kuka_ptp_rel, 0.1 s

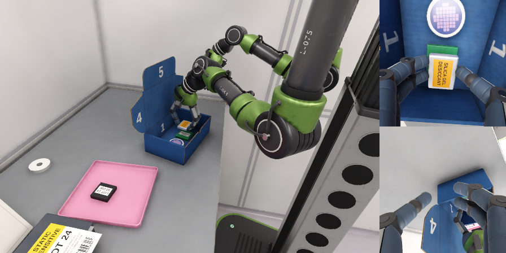R joints 7 -20 130 9 -66 -157, 421 -194 154, 14 37 -92, -93 37 1, 30, tips 0 -24 146, 12 23 146, -12 23 146. L joints -39 -7 107 -26 -69 -138, 411 6 64, 0 0 -100, 100 0 0, 35, tips 0 26 145, 12 -26 146, -12 -26 147. Torso joints 752. Base. Camera 108 674 512, 33 -78 -53, -91 -42 6

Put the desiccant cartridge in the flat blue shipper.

R: GRIP(30.0)
L: PTP_REL {A1 0.02, A2 -0.02, A3 -0.93, A4 -0.18, A5 0.86, A6 0.44}
L: GRIP(20.4)
